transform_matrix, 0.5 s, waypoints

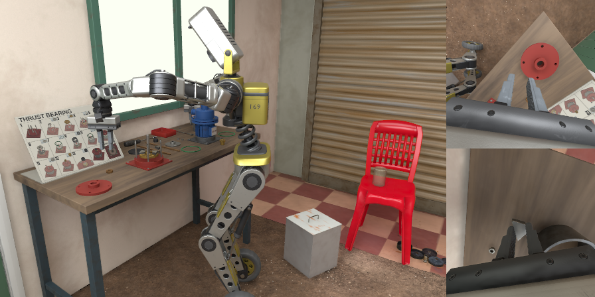R 347 -699 39, 0 -9 -100, -100 3 0, 20. L 501 330 182, 0 0 -100, 100 0 0, 24. Base. Camera -70 1580 591, 9 -95 -31, -100 -9 0
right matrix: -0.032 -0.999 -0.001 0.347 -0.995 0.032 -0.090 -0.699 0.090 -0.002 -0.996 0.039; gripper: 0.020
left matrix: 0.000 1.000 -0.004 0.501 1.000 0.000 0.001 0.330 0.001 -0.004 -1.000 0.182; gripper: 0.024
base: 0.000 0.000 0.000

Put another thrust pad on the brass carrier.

right matrix: 0.181 -0.984 0.003 0.354 -0.980 -0.180 -0.089 -0.623 0.089 0.013 -0.996 0.130; gripper: 0.009
left matrix: 0.000 1.000 -0.004 0.501 1.000 0.000 0.000 0.330 0.000 -0.004 -1.000 0.182
